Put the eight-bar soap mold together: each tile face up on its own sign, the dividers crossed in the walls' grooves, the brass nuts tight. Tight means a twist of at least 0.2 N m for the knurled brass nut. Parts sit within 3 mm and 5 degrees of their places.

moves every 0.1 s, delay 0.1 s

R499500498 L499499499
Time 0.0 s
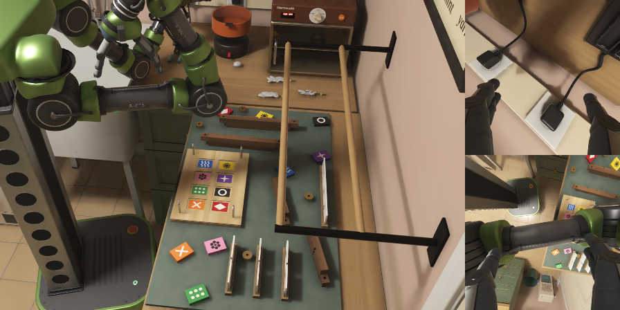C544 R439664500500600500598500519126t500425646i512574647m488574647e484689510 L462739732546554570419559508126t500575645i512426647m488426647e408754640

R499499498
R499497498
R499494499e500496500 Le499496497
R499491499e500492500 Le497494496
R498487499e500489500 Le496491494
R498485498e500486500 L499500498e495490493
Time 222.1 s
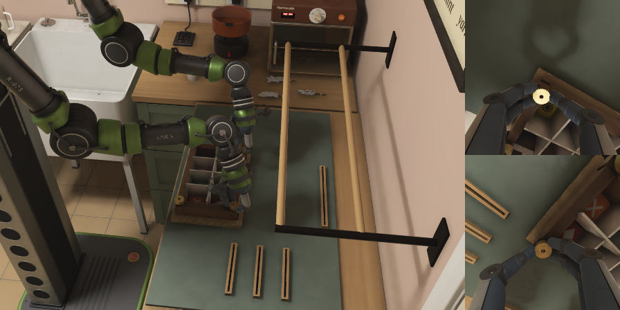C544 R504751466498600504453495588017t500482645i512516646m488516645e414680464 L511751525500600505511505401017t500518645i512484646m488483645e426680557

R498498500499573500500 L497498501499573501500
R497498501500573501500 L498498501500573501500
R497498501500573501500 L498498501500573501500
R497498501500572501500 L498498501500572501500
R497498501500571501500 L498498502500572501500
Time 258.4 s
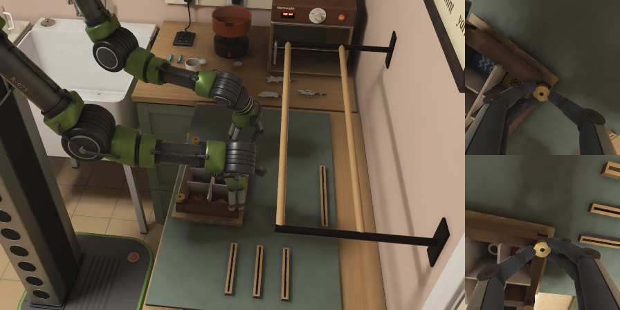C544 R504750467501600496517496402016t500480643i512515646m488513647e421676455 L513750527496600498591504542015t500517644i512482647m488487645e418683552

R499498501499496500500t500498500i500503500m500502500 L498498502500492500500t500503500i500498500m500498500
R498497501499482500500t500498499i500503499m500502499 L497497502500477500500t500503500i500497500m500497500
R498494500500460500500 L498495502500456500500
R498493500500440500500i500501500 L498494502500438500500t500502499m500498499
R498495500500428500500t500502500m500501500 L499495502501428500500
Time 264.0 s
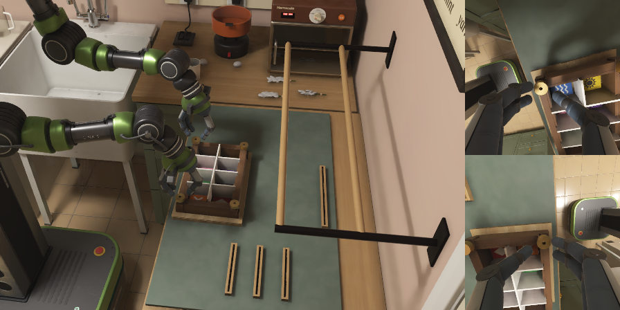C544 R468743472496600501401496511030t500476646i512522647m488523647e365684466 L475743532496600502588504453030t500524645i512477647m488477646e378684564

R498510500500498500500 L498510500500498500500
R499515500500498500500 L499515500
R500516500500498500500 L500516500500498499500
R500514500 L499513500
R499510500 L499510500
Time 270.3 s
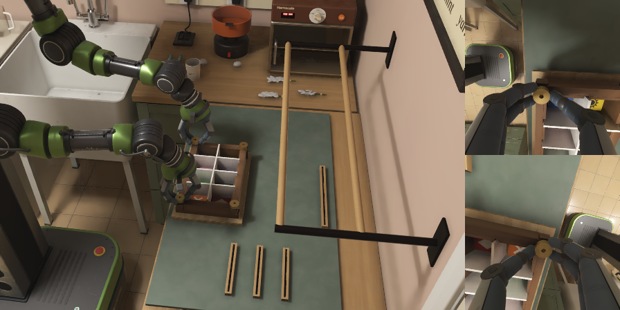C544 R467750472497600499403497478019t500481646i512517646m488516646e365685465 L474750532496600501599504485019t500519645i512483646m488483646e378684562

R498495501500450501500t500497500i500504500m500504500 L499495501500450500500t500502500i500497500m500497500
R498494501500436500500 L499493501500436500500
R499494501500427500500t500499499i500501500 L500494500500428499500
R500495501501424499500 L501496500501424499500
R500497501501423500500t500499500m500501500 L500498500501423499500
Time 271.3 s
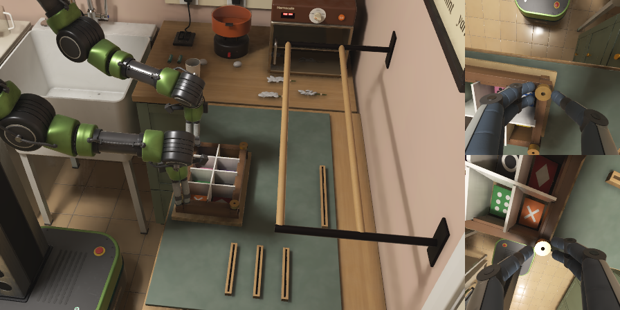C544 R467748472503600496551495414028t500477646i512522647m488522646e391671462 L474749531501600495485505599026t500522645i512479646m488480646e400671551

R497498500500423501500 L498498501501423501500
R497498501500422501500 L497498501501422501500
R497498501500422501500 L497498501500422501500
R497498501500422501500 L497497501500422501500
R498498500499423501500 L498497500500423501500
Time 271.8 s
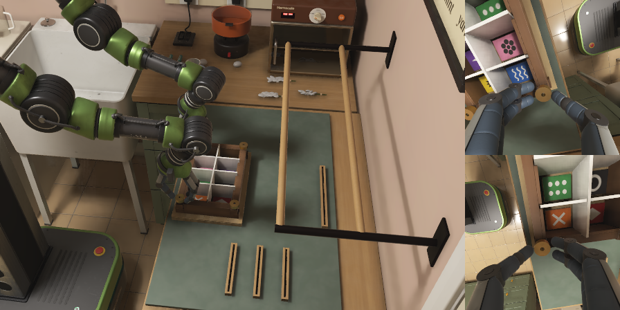C544 R467748472505600501600495506028t500477646i512522647m488522646e399664468 L474749531505600499405505531026t500522645i512479646m488479646e410664553

R498498499499423501500 L498498500499423501500
R498498499499423500500 L498498500499423501500
R498499499499422500500 L497499500499422501500
R498499499498422500500 L498498499499422500500
R498499499498422500500 L498499499499422500500
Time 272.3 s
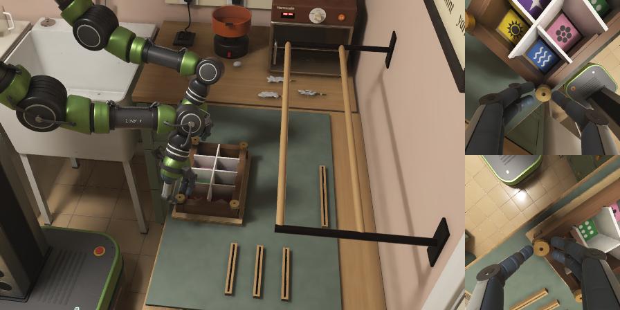C544 R467748472502600505540495592028t500477646i512522647m488522646e387673472 L474748532503600504429505430026t500522645i512479646m488479646e401673561

R498498499498423500500 L498499499499422500500
R499499499499423499500 L498499500499423500500
R499499499499423499500 L499499500499423500500
R499499499500423499500 L499499499499423499500t500501500m500499500
R500502500500426499500 L500502499499426499500
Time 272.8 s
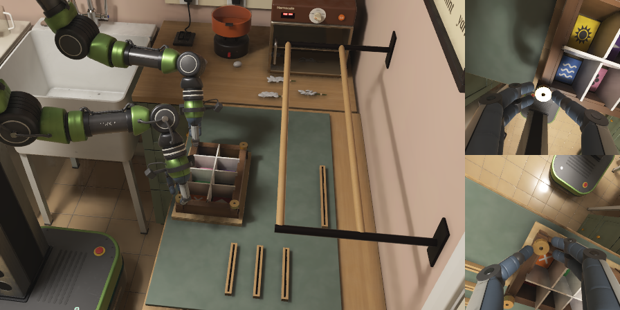C544 R466748472496600504436495577028t500477646i512522647m488522646e371682469 L474748532498600505530505405026t500522645i512479646m488479646e384682565

R500504500500429498500 L500504499499430498500
R501505500500447498500 L500504499499447498500
R501502499500468497500 L501502499499468498500i500499500
L500501499
R499500500500496499500
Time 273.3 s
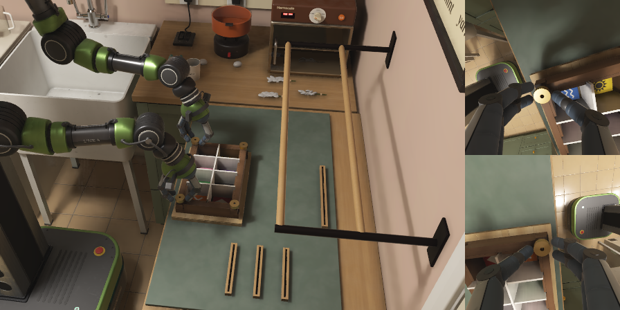C544 R467750472496600501401496510028t500477646i512522647m488522646e365685466 L474750532496600502589504454027t500523645i512478646m488479646e378684564

hold
R499499500
R499499500 Lm500499500
hold
R499500500
hold
R499500500
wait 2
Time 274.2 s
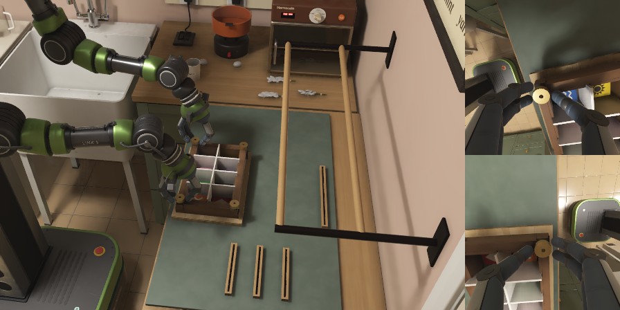C544 R467750472497600500400497508028t500477646i512522647m488522646e365685466 L474750532497600502590504456028t500523645i512478646m488478646e378685564

Rt500505500i500495500m500496500 L498499500500501500500t500496500i500505500m500504500
R499500499500501500500 L498499500500502500500
R499500499500506500500t500505500i500495500m500496500 L498499499500506500500t500496500
R499500499500513500500t500501500i500499500m500499500 L498499499500513500500t500496500i500504500m500504500
R498500499500526501500t500505498i500497499m500498499 L498500500500526500500t500499500i500501500m500501500
R498500500500538501500t500507497i500495498m500496499 L498500500500538500500t500495498i500504498m500503499
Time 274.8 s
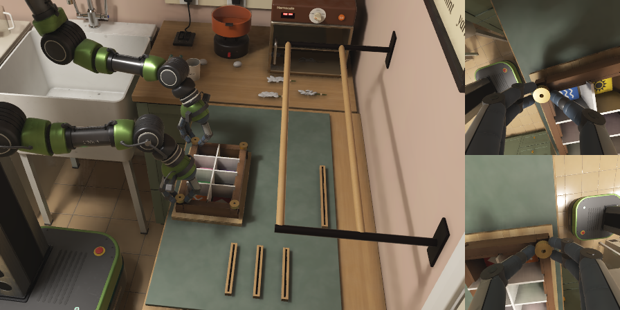C544 R467750472496600501402496521020t500481646i512518647m488518646e366684467 L474750531497600502583504444020t500519646i512483647m488482646e378684564

R498499500500549500500t500506498i500497499m500497499 L498499500500548500500t500490496i500508497m500506498
R498499499499555500500t500507498i500497499 L498499499500555500500t500488495i500508497m500507497
R498499499499561500500t500508497i500496498m500497499 L498499500500561500500t500488496i500509498m500507498
R498499499499566500500t500509497i500495499m500496499 L497498500499566500500i500509497
R498498500499570500500t500510496i500494498m500495498 L497498500499570500500
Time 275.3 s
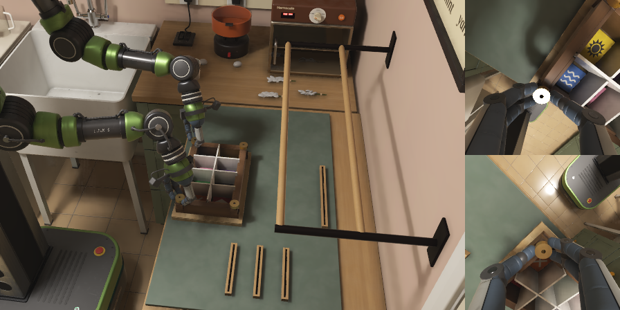C544 R467750472497600504445495583018t500482645i512516646m488517646e374681470 L474750531499600505520505402016t500518645i512484646m488484646e387681564

R497498500499572500500t500511496i500493498m500494498 L498499500499572500500
R497498500499573500500i500492497m500493498 L498499500499573500500
R497498501499573501500 L498498500499574501500
R498498501499573501500t500511496 L498498501500573501500
R498498501500573501500m500494498 L498498501500572501500
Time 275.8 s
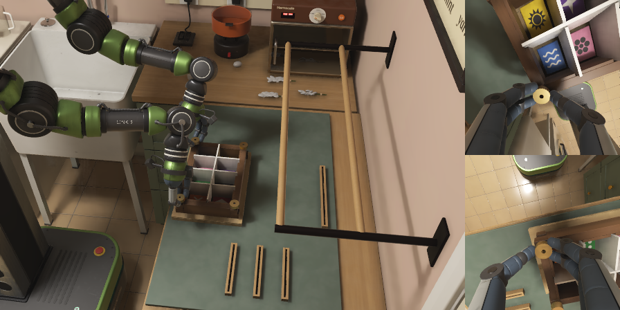C544 R466750472503600504543495590017t500482645i512516646m488516646e390671472 L474750531504600503426505433016t500518645i512484646m488484646e403671560

R498498501500572501500 L498498501500571501500
R498498501501571501500 L498498501500570501500
R498498501501570501500 L498498501500570501500
R498498501501570501500 L498498501501570501500
R499498501501570501500 L499498501501570500500
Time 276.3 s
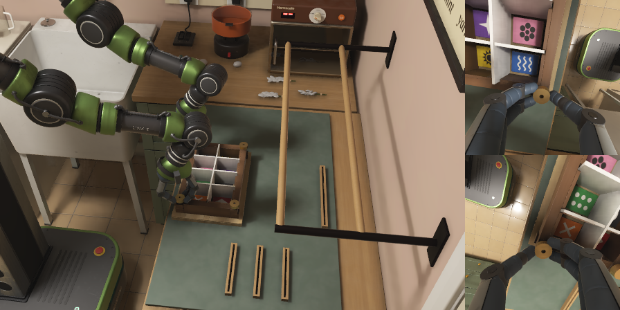C544 R466750472505600500599495513017t500482645i512516646m488516646e400663468 L473750532504600498403504526016t500518645i512484646m488484646e410663553

R499498501501571500500 L499498501501570500500
R499498501501571500500 L499498501500570500500
R500498501501572500500 L499498500501571500500
R500498501502572500500 L499498500501572500500
R500498501502573499500 L499498500501573500500
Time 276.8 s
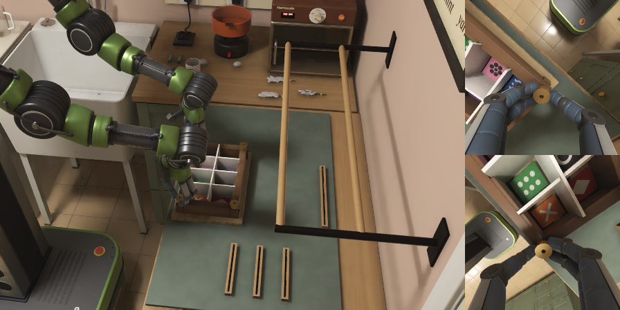C544 R466750472502600495564495424017t500482645i512516646m488516646e393669463 L474750532501600495469505595016t500518645i512484646m488484646e401670550

R500498500502574499500 L499498500501573500500
R500498500501574498500 L499498500501573499500
R500498500501574498500 L499498499500573499500
R500498499501572498500 L499498499500572499500
R500498499501569498500 L499498499500569499500
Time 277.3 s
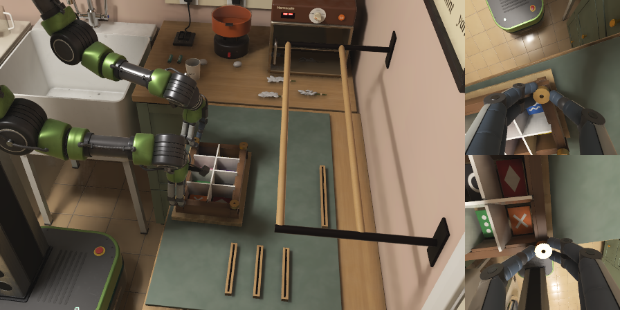C544 R467750472497600495467494406017t500482645i512516646m488516646e376680462 L474750532496600497566505575016t500518645i512484646m488484646e386680556

R500498499501565498500 L499498499500565498500
R500498499501560498500 L499498499499560498500
R499498499500555498500 L499498499499554498500
R499498499500546498500 L499498499499545499500
R499498499500535498500 L499498499499535499500
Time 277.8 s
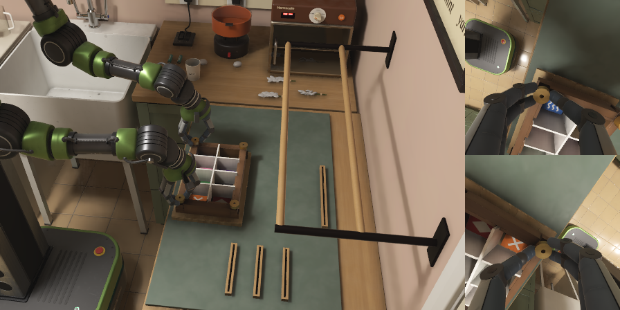C544 R467750472495600499408495461017t500482645i512516646m488516646e367684464 L474750532495600501600505502016t500518645i512484646m488484646e378684562

R499498499500522498500 L498498499499522499500
hold
hold
L499498499499501500500
hold
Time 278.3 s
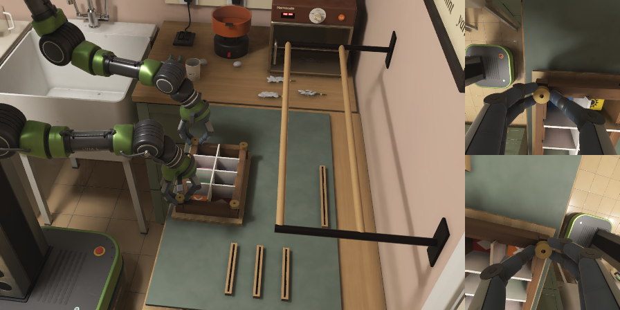C544 R467750472496600500402496479017t500482645i512516646m488516646e365685465 L474750531496600501598504483016t500518645i512484646m488484646e377685563

Lt500489496m500508497
hold
hold
hold
L498497499
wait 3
Rt500506498i500497499m500496499 Lt500495498i500504498m500504498
R499498500500497500500t500499500i500499500m500499500 L498497499500497500500t500499500i500501500m500501500
R498497500500485500500t500498500i500501500m500501500 L498497499500485500500t500501500i500499500m500498500
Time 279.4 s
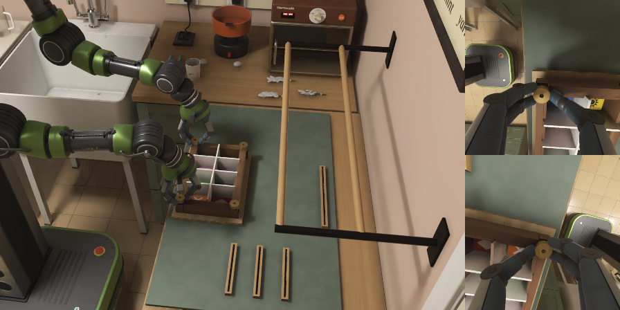C544 R467750472496600499402496478018t500482645i512517646m488517646e365685465 L474750531496600501599504483018t500519645i512484646m488484646e377685563

R498497500500470500500t500497500i500502500m500503500 L498497500500469500500t500502500i500497500m500497500
R498495500500452500500t500498500i500503500m500503500 L498495500500452500500t500503500i500497500m500496500
R499494501500438500500 L499494501500439500500m500497500
R499494501500429500500 L500494501500430500500t500500499
R500495501501425499500 L500496501501425500500t500499499i500499500
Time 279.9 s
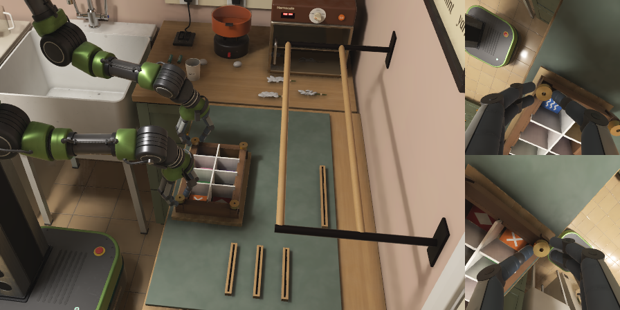C544 R466749472497600496436495423025t500478645i512520646m488520646e371682463 L473749531495600497588505547026t500523645i512480646m488480646e381683559

R499497501501423499500 L500497501501423499500
R499498501501423500500t500501499 L499498501501422499500
R499498501501422500500 L499498501501422500500
R499498501501423501500 L498498501501422500500
R498498501501423501500 L498498502501423501500
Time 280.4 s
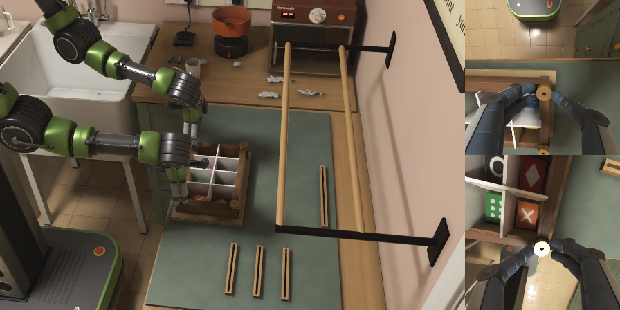C544 R467749472502600495539495408025t500478645i512520646m488520646e387673462 L474748531501600495499505600026t500523645i512480646m488480646e396674551

R497498501501423501500 L497498502501423501500t500499500
R497498500500422501500 L498499502501423501500
R497498500500422501500 L498499501501423501500
R497497501500422501500t500501501 L498499501500422501500
R497498501500423501500 L498498501500422501500
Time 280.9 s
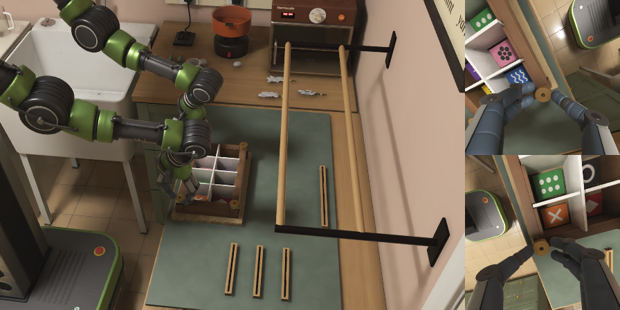C544 R467749472505600500600495493025t500478645i512520646m488520646e399664467 L474749531505600498411505544025t500522645i512480646m488480646e409664552

R498498500499423501500 L497498501500422501500
R498498500499423501500 L497497500499422501500
R498498499499422500500 L497497499499423501500
R498498499499422500500t500500499 L498498499499423500500i500499500m500499500
R498499499499422500500 L498498499499423500500t500501500i500498500
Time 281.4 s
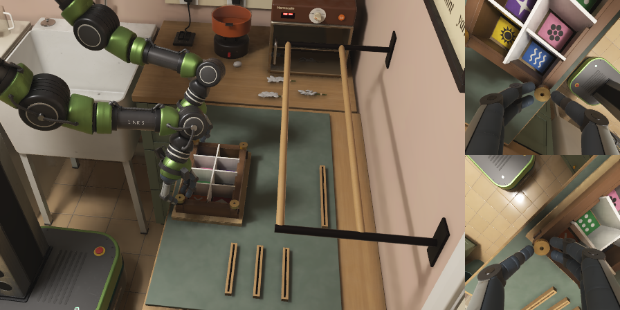C544 R467749472503600505552494585025t500478645i512520646m488520646e391670472 L474748531504600503420505441025t500522645i512480646m488479646e404671560

R498499499498423500500 L498499499499422500500t500501501m500499501
R498499499498423500500 L498499500499422500500m500499501
R499499499499423499500 L498499500499422500500
R499499499499422499500i500501500m500501500 L499499499499423500500
R499499499500423499500t500499500m500502500 L499499499499423499500
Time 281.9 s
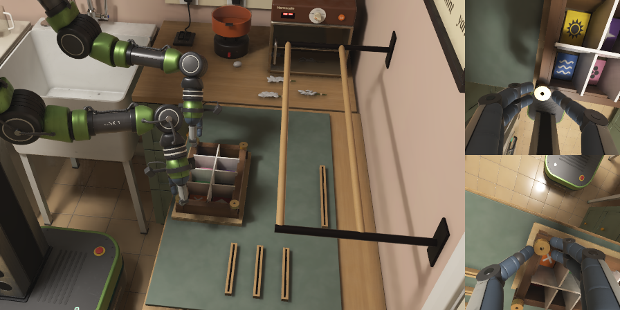C544 R467749472497600504447495585025t500478645i512520646m488520646e374681470 L474748531499600505517506402028t500523646i512478646m488478647e387681564

R499501499500425499500i500501500 L499501499499426499500
R500504499500429498500i500501500 L500504499499429498500
R501505499500445497500 L501504498499445498500
R501503499500467497500 L501503498499466498500
R501501499500485498500 L500501499
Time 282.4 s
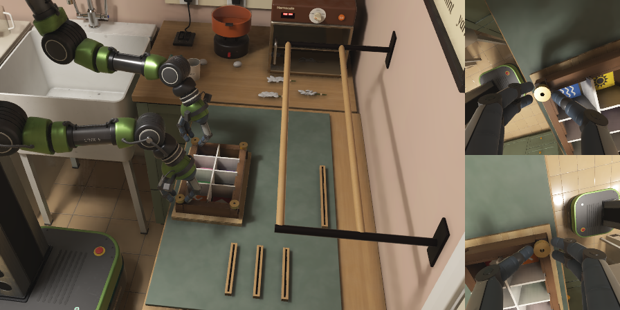C544 R467750472496600501401496513027t500477645i512521646m488522646e366684466 L474749531496600502587504451028t500523646i512478646m488478647e378684564

Rt500500501
Ri500501500
hold
hold
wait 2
Rt500499500 L499500501
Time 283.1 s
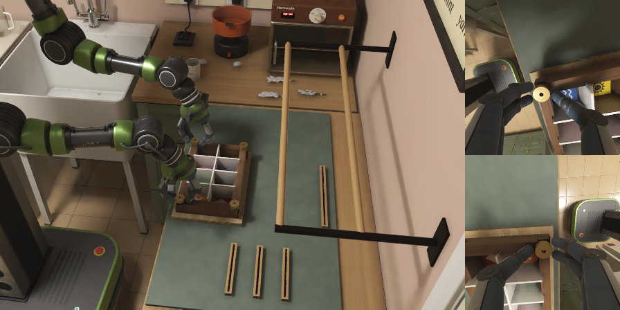C544 R467750472496600501400496508028t500477646i512522646m488522646e365684466 L474750531496600502589504455028t500523646i512478646m488478647e378685564

L499501501
hold
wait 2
R498499501t500506499i500495500m500496500 Lt500494500i500505500m500506500
R498499501500502500500t500506499 L498499501500502500500
R498499501500506500500t500505500 L499499501500506500500i500505500
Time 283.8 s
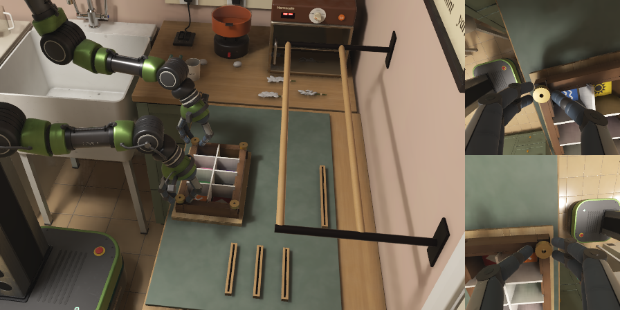C544 R467750472496600501400496508024t500479645i512520646m488520646e365685466 L474750531496600502589504455023t500520646i512480647m488481647e378685564

R499499501500513500500t500499500i500496500m500496500 L499500501500513500500t500498499i500501500m500501499
R498499501500526501500t500502499i500498499m500499500 L498500501500526500500t500494497i500503498m500503498
R498499501500538501500t500506498i500497499m500497499 L498500501500538500500t500490496i500505498m500506498
R499499500499549500500i500498499m500498499 L498499501500549500500t500488495i500507497m500508497
R499499499499555500500 L498499500500556500500t500487495
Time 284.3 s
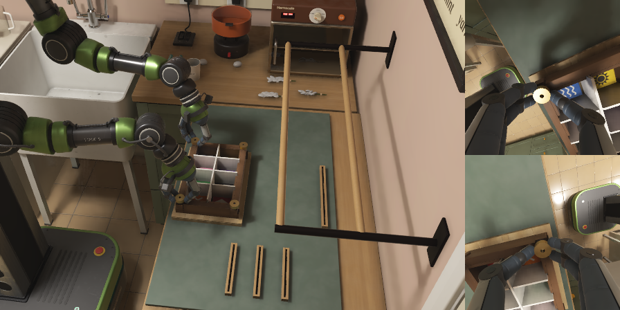C544 R467750472496600502408495539019t500481645i512517646m488516646e368684468 L474750531497600503571505430017t500518645i512483646m488484646e380684565

R498499500499561500500t500507498i500497499m500497499 L498499501499562500500i500507498m500508497
R497499500499566500500t500508498i500496499m500496499 L498498501499566500500
R498499500499570500500t500509497i500495499m500495499 L498498501499570500500
R498499500499572500500t500511496i500494498m500495498 L498498501499572500500i500506498
R498499500499573500500t500512496i500493498m500494498 L498498501499573500500
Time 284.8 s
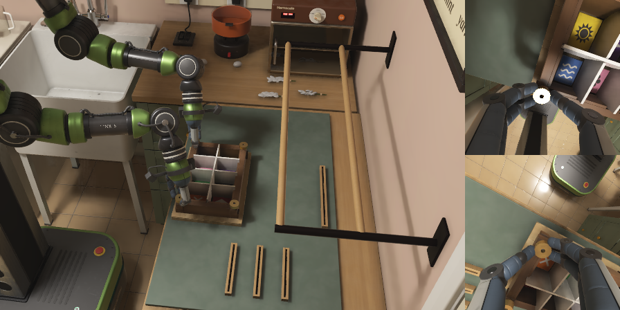C544 R467750472499600505473495596017t500482645i512516646m488516646e380678472 L474750531501600505489505401016t500518645i512484646m488484646e393678564

R497499501499573501500t500512496m500493498 L498498501499574501500
R497499501500573501500 L498498501500573501500
R497498501500572501500 L498498501500573501500
R497498502500571501500 L498498501501572501500
R498498502500571501500 L498498501501571501500
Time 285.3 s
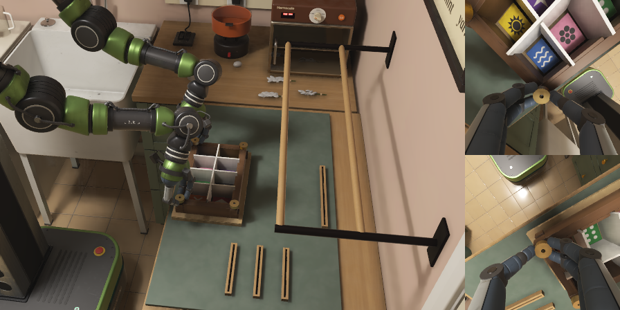C544 R466750472504600503568495573017t500482645i512516646m488516646e395667472 L473751531505600501409505458016t500518645i512484646m488484646e407667558

R498498502501571501500 L499498502501570501500
R498498502501571501500 L499498502501570501500
R499498502501570500500 L499498501501571501500
R499498502501570500500 L499498501501571500500
R499499502501570500500 L499498501501571500500
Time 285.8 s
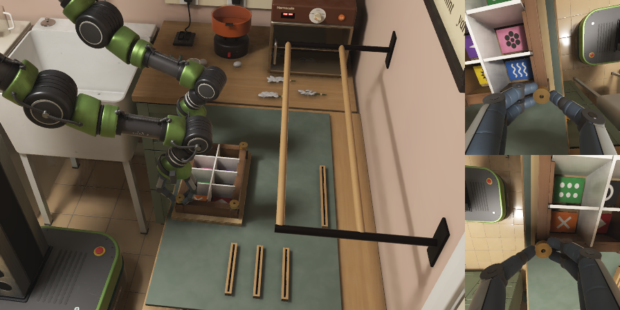C544 R466750472504600498598496482017t500482645i512516646m488516646e399664466 L473751532503600497415505553016t500518645i512484646m488484646e409664551

R500499502501571500500 L499498501501571499500
R500498502501572499500 L500498501502572499500
R500498501501573499500 L500498500502573499500
R500498501501574499500 L500498500502574499500
R500499501501574499500 L500498500501575499500
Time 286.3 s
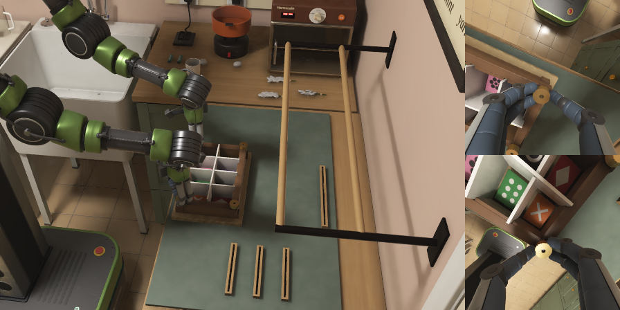C544 R466750472501600495537495407017t500482645i512516646m488516646e386674462 L474751532499600495500505600016t500518645i512484646m488484646e395674552

R501499500501573499500 L499498500501574499500
R500498500501571499500t500509496 L499498500501572498500
R500498500501568499500t500508497i500494498m500494498 L499498499500569498500
R500498500501564499500t500510496m500493497 L499498499500565498500
R500498500500559498500t500509497m500494498 L499498499500560498500
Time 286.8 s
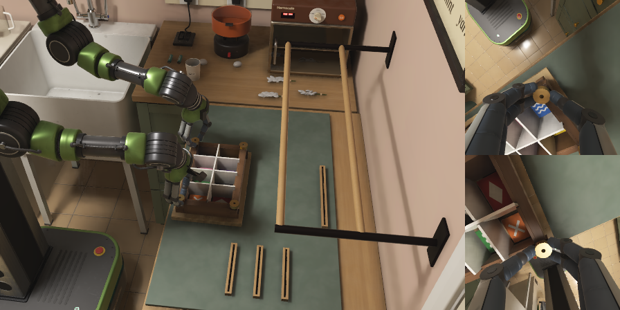C544 R467750472496600496441495419017t500482645i512516646m488516646e371682463 L474750532495600498585506553016t500518645i512484646m488484646e382682559

R500498500500554498500t500507498i500495498m500495498 L499498499500555498500
R499498500500545498500 L499498499500546498500
R499498500501535499500 L499498500499535498500
R499499500500522499500 L499498500499522499500
hold
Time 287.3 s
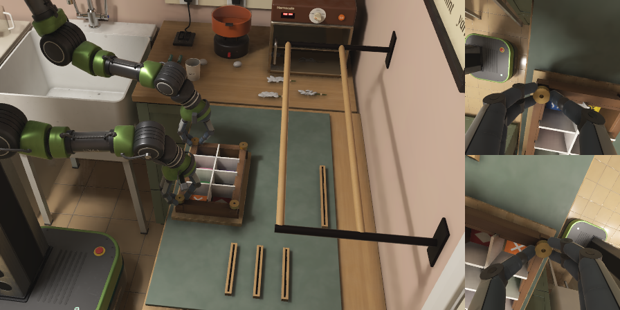C544 R467750472496600499404496474017t500482645i512517646m488516646e365684465 L474751532496600501599505489016t500518645i512484646m488484646e378685563

hold
R499498500500501500500 Lt500490496i500505498m500506498
Lt500492498i500503499m500505499
hold
Li500504499
hold
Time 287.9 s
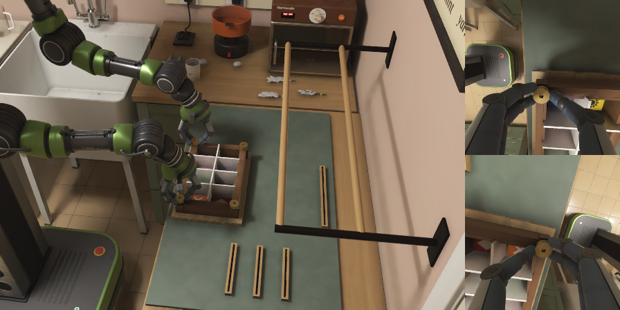C544 R467750472496600499402496480017t500482645i512517646m488516646e365684465 L474750532496600501598504483017t500518645i512484646m488484646e378685563

L498498500
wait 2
Rt500505498i500496498m500496498 Lt500494498i500503499m500504499
R499498500500497500500t500502500i500499500m500499500 L498498501500497500500t500498499i500501499m500501499
R498497501500484500500t500499500i500501500m500501500 L498497501500485500500t500501500i500499500m500499500
R498496501500469500500t500498500i500502500m500502500 L498497501500469500500t500502500i500498500m500498500
R498495501500450500500t500497500i500503500m500503500 L498495501500450500500t500502500i500496500m500496500
R498494501500436500500t500497500m500503500 L499493501501436500500t500502500
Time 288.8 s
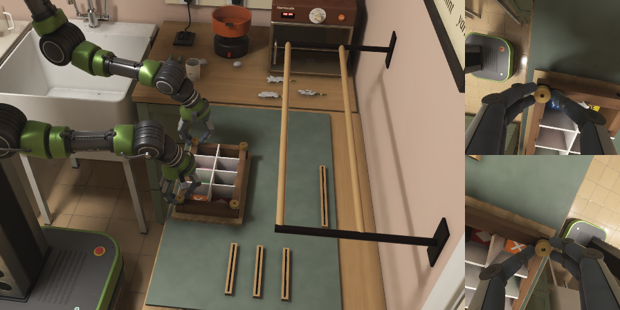C544 R467749472496600497412495453023t500479645i512519646m488519646e367684464 L474750532495600499599505511023t500522646i512482646m488481646e378684561

R499494501501427500500 L500494501501427499500m500497500
R500495501501424499500 L501495501501424499500t500501499
R500497501501422499500i500501500m500501500 L500497501501422499500
R499498501501422500500t500499500m500501500 L500498501501422499500m500499500
R499498501501422500500i500501500m500501500 L499498501501422500500i500499501
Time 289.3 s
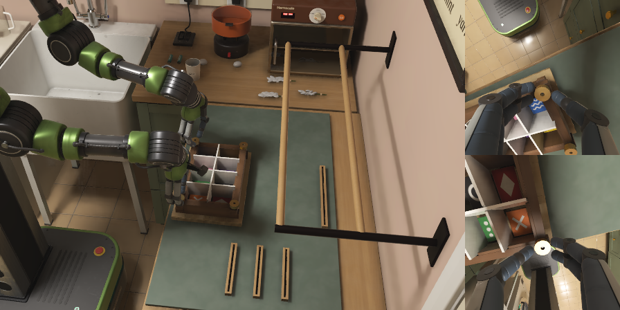C544 R466748472500600495498495400027t500477645i512521647m488521646e380678462 L474749532498600495539505592027t500523645i512479646m488478647e390678554

R498498501501423501500m500501500 L498498501501423500500
R498498501501423501500 L498498501501423501500i500499501
R497498501501423501500 L497498501501423501500
R497498501500423501500 L498498501500422501500
R497498501500422501500 L497498501500422501500t500500501
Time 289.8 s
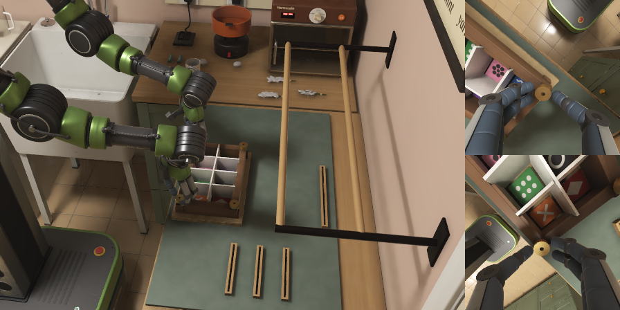C544 R467749472505600498588495453028t500477645i512522647m488522646e396667464 L474749531503600496436505577028t500523645i512478647m488478647e405667550

R497498501500422501500 L498498502500422501500
R497498501499422501500 L497498501500423501500
R498498500499423501500 L498498501500423501500
R498498499499423501500 L498498500500423501500
R498498499499423501500 L498498500499422501500
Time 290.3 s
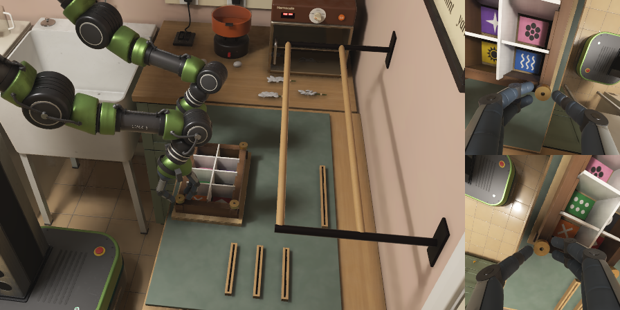C544 R467748472504600503582495557028t500477645i512522647m488522646e396666471 L474748532505600502403505478028t500523646i512478647m488478647e408667557

R498499499499422500500 L497499499499422501500
R498499499499422500500 L497499500499422500500
R498499499499422500500 L498498499499422500500
R498498499499422500500 L498498499499422500500
R499499499499423499500 L499499499499423500500
